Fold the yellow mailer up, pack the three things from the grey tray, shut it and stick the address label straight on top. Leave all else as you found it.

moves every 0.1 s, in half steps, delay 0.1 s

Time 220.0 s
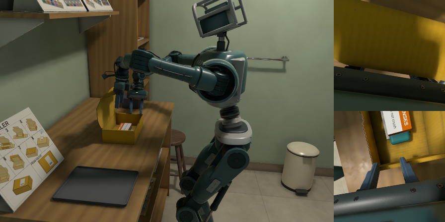C521 R459648631496590457401501511046e513581704 L441624595486599501509500600073e476555526

hold
L518486500500500500472
L540470495500502500500
L545462480502512500500e515468458
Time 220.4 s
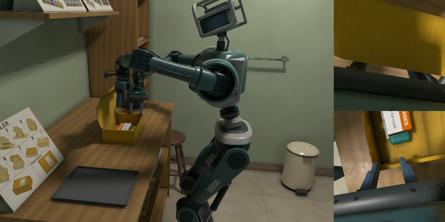C521 R459648631496590457401501511046e513581704 L447619594485599502511500599057e477553524

R500528502 L533466464506524499500e518476436
R500506502 L511472440510542500500e522496407
R499478504 L493478422515556501500e528516387
R492438512 L482480412517562502500e536526385
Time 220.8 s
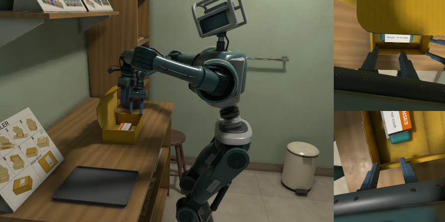C521 R459647631496591458401501511046e513580704 L449614583487598512536494593045e482552506

R485404524 L483482416515564503500
R478398538 L475486428514564507500
R472404547498502500500 L464490439514566509500
R468410548 L450494452513570513500
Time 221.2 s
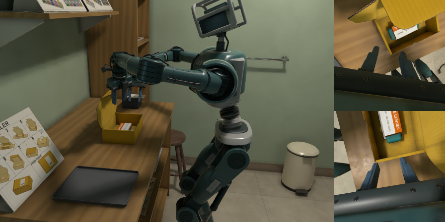C521 R455627638495590457401500512046e516573707 L443611568492596528574487566045e489559489

R462416548e500468498 L440496462513572520500e505526485
R444434543498500502500e484470485 L436498471513570522500
R429456539 L437498475513568522500
R423482530498500502500 L442506480513562520500
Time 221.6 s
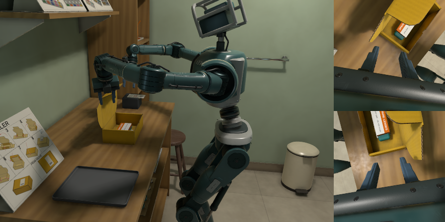C521 R442612648493589456401498512046e514568704 L429610560497591541599496514045e488565488

R429500520499500504500 L450512487510554518500
R451528501 L468530503507536513500
R474550483 L484546520504520507500
R488560474500500502500 L494558528e487522517
